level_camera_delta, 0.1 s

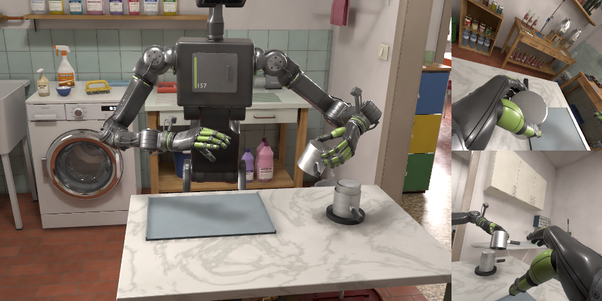R -14 472 1319, 87 49 -3, 40 -75 -53, 96, tips 15 -9 124, 21 103 125, 4 103 125, -13 103 121, -28 102 104. L 290 452 1276, -92 40 -7, -15 -17 97, 76, tips 15 -2 126, 21 -92 126, 4 -94 125, -13 -90 122, -28 -92 108. Base. Camera 683, 1 34 94, 100 -2 0

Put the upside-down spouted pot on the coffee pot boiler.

R498504504524506508500t500500500i500500500m500500500r500500500l500500500 L534505510491492488485t500469499i499519500m500511499r501506500l500499500 B500500500
